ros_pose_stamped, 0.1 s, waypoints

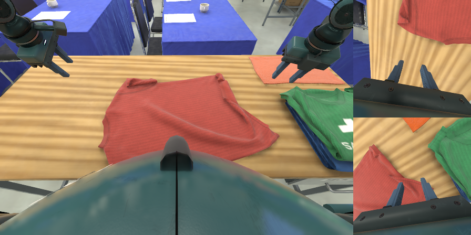R 489 -357 996, 24 -2 -97, -32 -94 -6, 45. L 524 375 1009, 35 0 -94, -94 1 -35, 45. Base. Head 0 54. Camera 102 0 1297, 59 0 -81, 0 -100 0
right_pose: {position: {x: 0.4894, y: -0.3572, z: 0.9964}, orientation: {x: -0.979, y: 0.167, z: -0.119, w: 0.011}}
right_gripper: {position: 0.0446}
left_pose: {position: {x: 0.5242, y: 0.3751, z: 1.0090}, orientation: {x: -0.692, y: 0.700, z: -0.125, w: 0.124}}
left_gripper: {position: 0.0450}
base: {forward: 0.0000, left: 0.0000, turn_left: 0.000}
head: {pan: 0.000, tilt: 0.943}

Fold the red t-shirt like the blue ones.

right_pose: {position: {x: 0.4889, y: -0.3562, z: 0.9961}, orientation: {x: -0.979, y: 0.167, z: -0.119, w: 0.011}}
left_pose: {position: {x: 0.5234, y: 0.3756, z: 1.0091}, orientation: {x: -0.689, y: 0.703, z: -0.123, w: 0.125}}
base: {forward: 0.0169, left: -0.0117, turn_left: 0.005}
head: {pan: 0.016, tilt: 0.940}
